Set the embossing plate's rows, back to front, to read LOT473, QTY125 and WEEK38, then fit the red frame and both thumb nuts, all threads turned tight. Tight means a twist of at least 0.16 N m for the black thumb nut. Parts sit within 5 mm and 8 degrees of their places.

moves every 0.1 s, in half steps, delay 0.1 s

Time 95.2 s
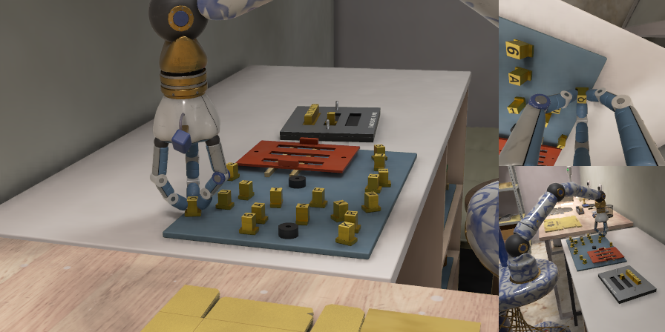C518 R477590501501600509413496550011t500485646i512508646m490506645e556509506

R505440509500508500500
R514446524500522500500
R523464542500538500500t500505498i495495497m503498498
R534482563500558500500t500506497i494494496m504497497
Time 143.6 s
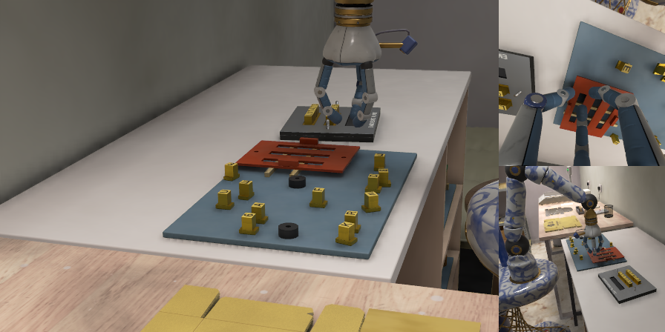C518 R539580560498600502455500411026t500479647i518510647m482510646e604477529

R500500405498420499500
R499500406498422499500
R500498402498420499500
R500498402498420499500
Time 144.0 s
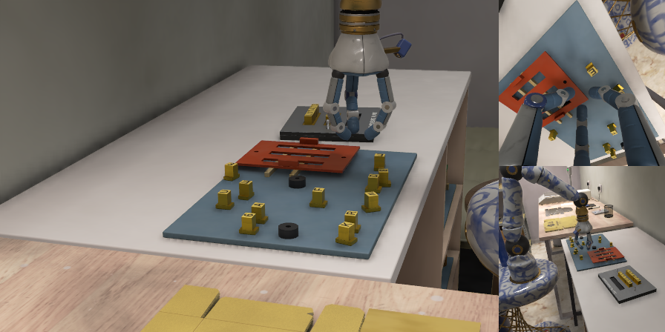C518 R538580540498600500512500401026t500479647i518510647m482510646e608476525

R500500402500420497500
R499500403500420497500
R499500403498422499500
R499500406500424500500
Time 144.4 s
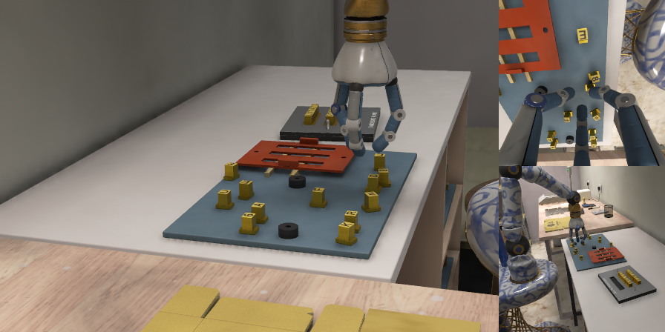C518 R538580520500600500564500423026t500479647i518510647m482510646e608476523

R500504418500432500500
R500510430497442500500
R499518453497462500500
R500522474499480502500
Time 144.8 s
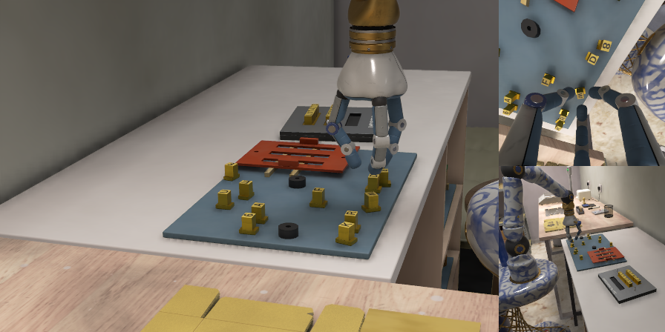C518 R538581502500600500593500463026t500479647i518510647m482510646e605476520

R500518490500492500500
R500512497
hold
R502502501
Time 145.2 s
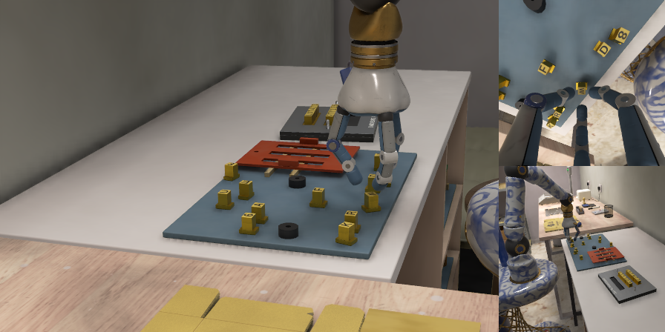C518 R538585499500600500596500473026t500479647i518510647m482510646e602477520

hold
hold
hold
R499518502t500506500i495497500m503498501
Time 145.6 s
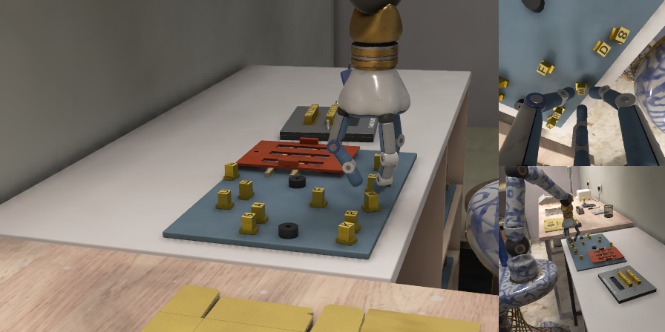C518 R538585499500600500596500472026t500479647i518510647m482510646e602477520

R499534502500502500500
R499536502t500506500i495497500m504498501
R502524501499502502500t500502499i497499499m502499499
R502512501t500504498i494497497m505497497
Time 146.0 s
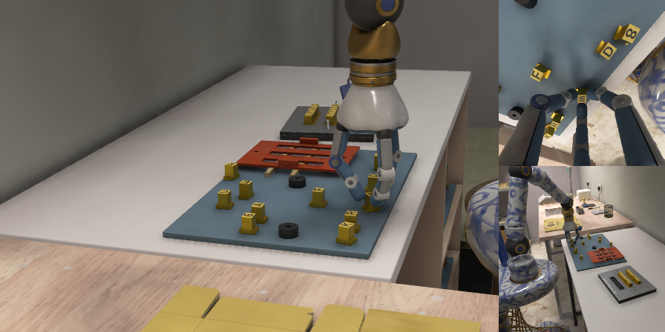C518 R538591499500600500596500471017t500484647i514508647m485509647e599478520

Rt500507496i491494495m509495495
Rt500509496i490493494m510494495
Rm507496496
hold
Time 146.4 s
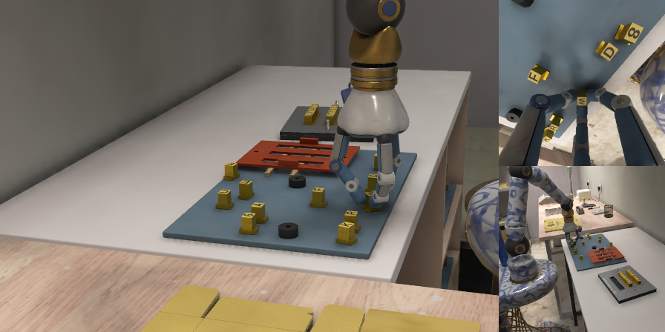C518 R538592499500600500596500471012t500486646i512508646m489506645e598478520

Rt500505498i494495497m503498499
hold
Ri495494497
Rm504498498
R500492500
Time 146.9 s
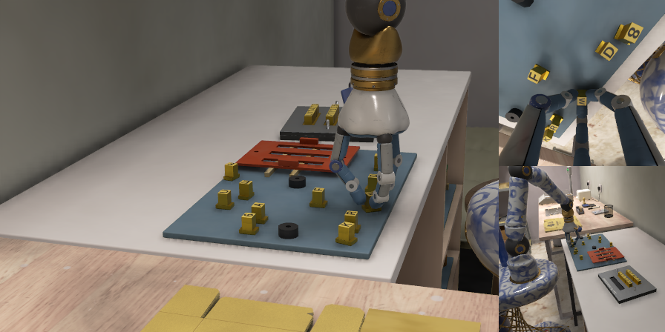C518 R538592499500600500596500471012t500485646i512508646m489507645e598478520

R502480501
R500458503500504500500
R501442508500508500500
R501446524501522498500
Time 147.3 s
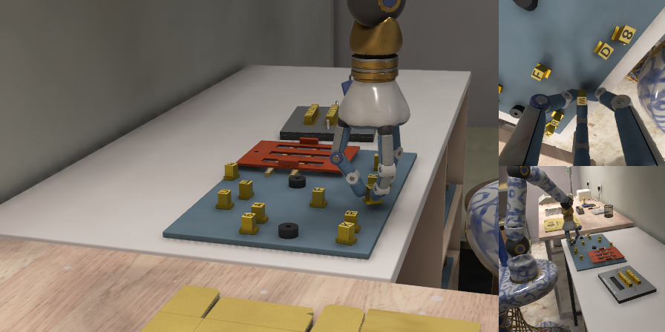C518 R538587499499600500595500470012t500485646i513508646m489507645e601477520

R501460540501538498500t500507497i493493496m505496497
R503478557498556499500t500508496i492492495m506496496
R504492571500568500500m507495496
R504498581500576500500m506496496
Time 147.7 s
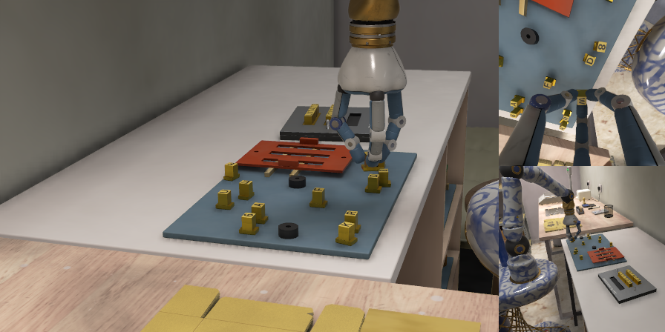C518 R538579507500600499585500447012t500485646i513507646m489506645e608476521

R503500582501580498500i492491495m506496497
R506500582501580498500
R506500582501580498500
R504500581500580500500
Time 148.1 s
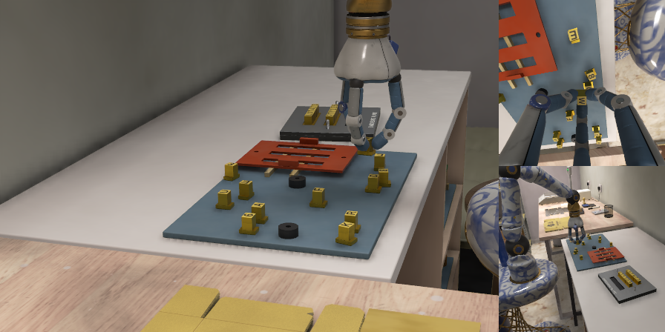C518 R539579524500600499543499410012t500485646i513507646m490506645e610475523

R504500583500580500500
R504500583501580498500
R506500582501580498500
R504500583503580500500
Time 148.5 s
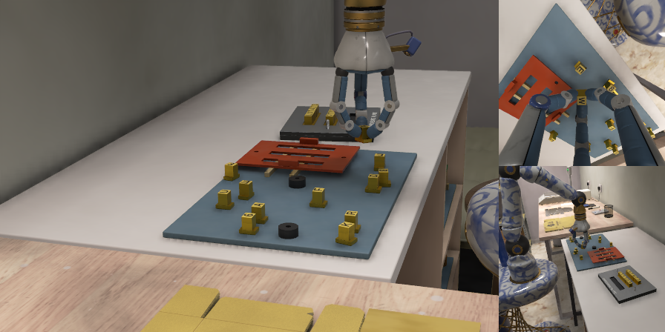C518 R541579540500600499487499401012t500485646i513507646m490506645e609476525

R504500583503580500500
R506500582501580498500
R504500581500580500500
R504500583500580500500
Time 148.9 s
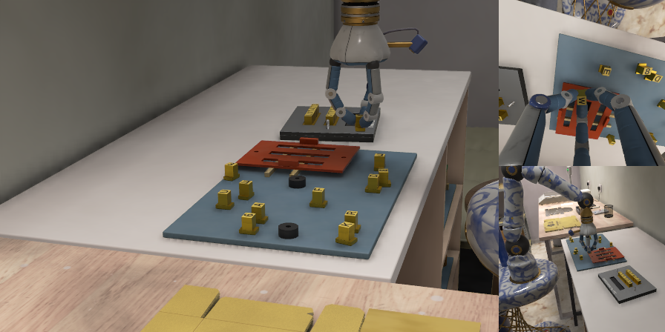C518 R542579557500600499435500424012t500485646i513507646m490506645e606476529

R504500583502580501500
R506500582503580500500t500509496m504496497
R506500582501580498500
R506500582500580500500e465514521
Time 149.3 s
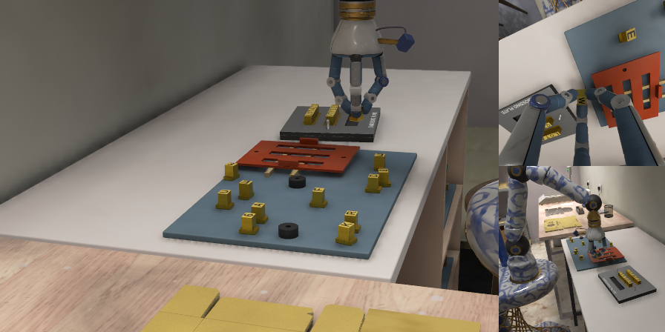C518 R543579575500600500404500472012t500485646i513507646m490506645e601478533

R503500582500580500500
R504500581503580500500
R505500579503576500500
R504502571502568501500
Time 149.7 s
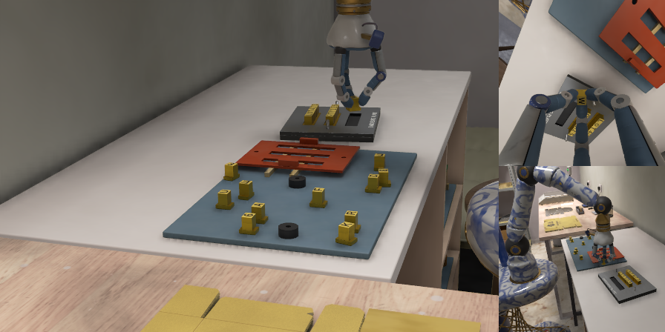C518 R544579592500600499404501529012t500485646i513507646m489506645e594481539

R503508559500558500500
R504516539500540500500
R502522523502522501500
R501518508502508501500
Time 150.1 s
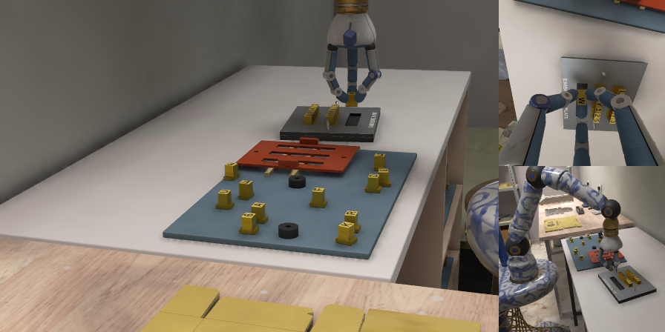C518 R545581604500600499424501565012t500485646i513507646m489506645e588485544

R500510503
R500504500
Ri492490494m504496498
hold
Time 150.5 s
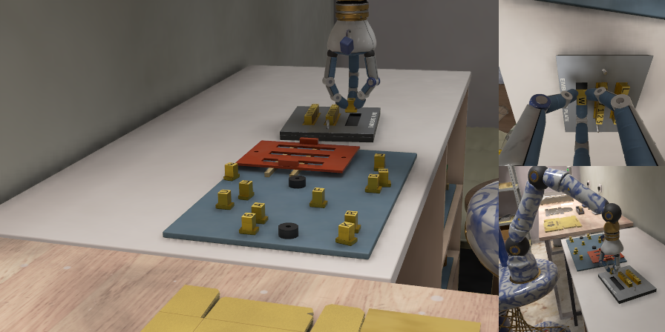C518 R545583605500600500427500568012t500485646i513507646m489506645e586486545

hold
hold
R502508501496502499500
R502516504492502501500
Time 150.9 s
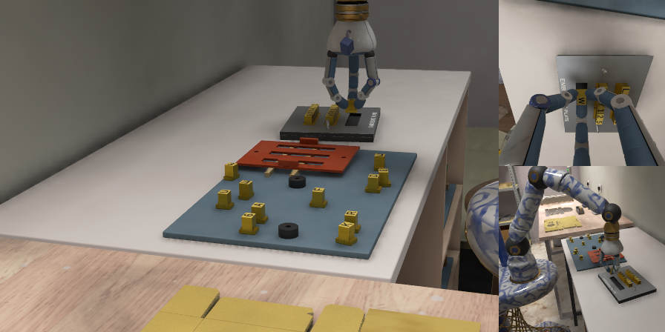C518 R545583605500600500427500568012t500485646i513506646m489506645e586486545

R500522503
R500522500
R501520498500502500500
R500518500
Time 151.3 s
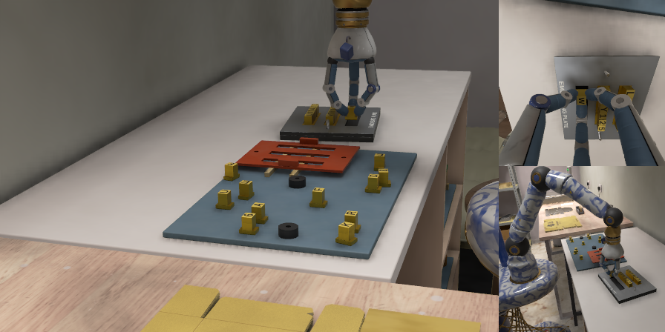C518 R545587605499600496427502568012t500485646i513506646m489506645e585487547

R501516498
R500512497
hold
hold
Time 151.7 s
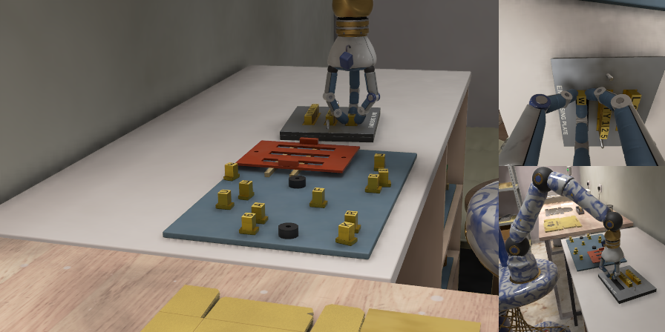C518 R545591605499600496428502569012t500485646i513506646m489506645e584488548

hold
Rt500504498i496495497m502498499
Rt500500499i499500500m501500500
Rt500499500i501500500m499500500
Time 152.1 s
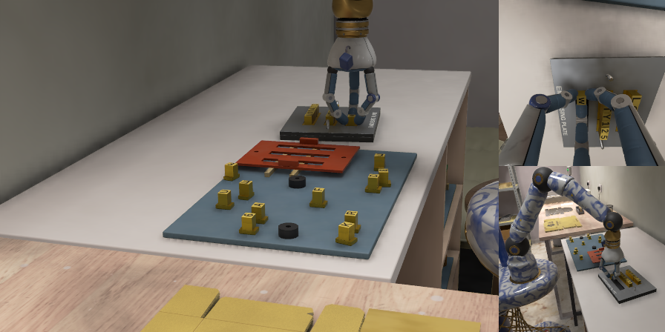C518 R545591605499600496428502569012t500485646i513507646m489506645e583488548

Rt500499500i502501500m498501500
Rt500498500m498501500
Rt500497500i503501500m497502500
Rt500497500
